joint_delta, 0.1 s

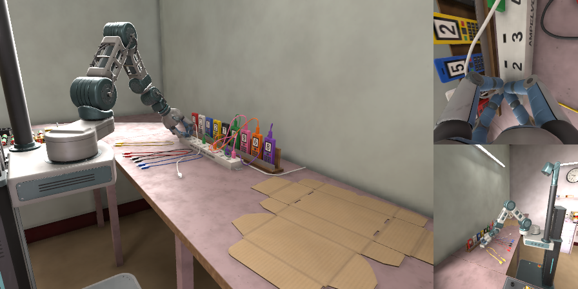R joints -51 13 34 124 26 -11 -96, 605 290 47, 67 -3 -74, -48 75 -46, 8, tips 0 -20 155, 9 0 152, 0 7 151, -19 0 155. Torso joints 579. Base. Camera -42 -921 416, 54 79 -30, 83 -56 1

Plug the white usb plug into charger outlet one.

R505498516491492503498492t500531479i463500465m500464465r546498459 B500500500
